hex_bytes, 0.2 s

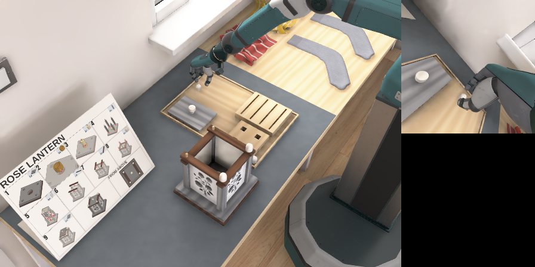R -5 1115 1170, 1 100 -1, -89 1 46, 15, tips 15 26 124, 15 68 126, 6 44 74. Base. Camera 1197, -1 77 64, 100 1 0

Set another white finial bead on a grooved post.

7338D989A7F97F4854D86800800800800800800800800800800800800
